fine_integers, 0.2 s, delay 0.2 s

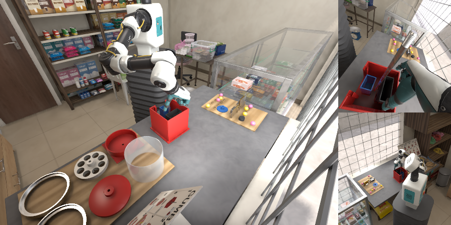R 377 -484 173, -21 7 -98, 57 82 -6, 71, tips 15 -12 123, 15 105 124, 6 44 74, -10 40 66, -22 39 60. Base. Camera 590 -1032 584, -33 72 -61, 92 40 -3
37712,-48409,17250,-8798,-27826,-126,7114,1516,-1189,12297,1535,10487,12387,625,4363,7450,-1015,4020,6617,-2151,3937,5961,0,0,0

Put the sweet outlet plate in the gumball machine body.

40085,-46423,19408,-11682,-26681,231,3993,1526,977,12479,1538,8439,12568,622,4371,7437,-1018,4021,6613,-2079,3945,5910,-6,7,-4
